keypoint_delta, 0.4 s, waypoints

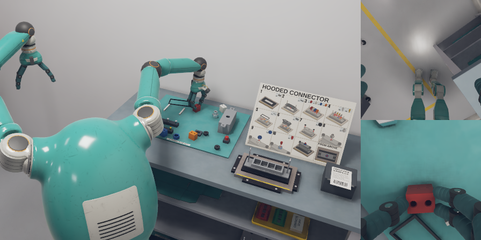R 124 985 1657, 0 100 0, -74 0 -67, 28, tips 0 -23 145, 12 22 146, -12 22 146. L -613 758 1429, 0 100 0, 89 0 46, 126, tips 0 75 145, 12 -74 147, -12 -74 147. Base. Camera 1031, 2 55 84, 100 -4 0

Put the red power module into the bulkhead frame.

R500495500489500490511500510t500526489i500479492m500479493
